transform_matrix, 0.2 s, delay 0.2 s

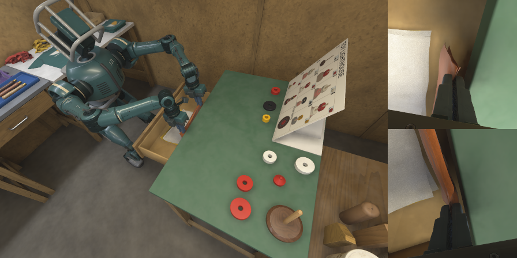R 610 -76 800, 17 0 -99, 99 -1 17, 3. L 607 124 799, 17 0 -99, 99 -1 17, 3. Base. Camera 987 -480 1506, -37 49 -79, 88 46 -13
right matrix: 0.009 0.985 0.171 0.610 1.000 -0.009 -0.003 -0.076 -0.001 0.171 -0.985 0.800; gripper: 0.003
left matrix: 0.010 0.985 0.171 0.607 1.000 -0.010 0.001 0.124 0.003 0.171 -0.985 0.799; gripper: 0.003
base: 0.000 0.000 0.000

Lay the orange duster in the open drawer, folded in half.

right matrix: 0.008 0.988 0.151 0.595 1.000 -0.008 -0.003 -0.077 -0.002 0.151 -0.989 0.777
left matrix: 0.010 0.989 0.146 0.593 1.000 -0.010 0.002 0.124 0.003 0.146 -0.989 0.776
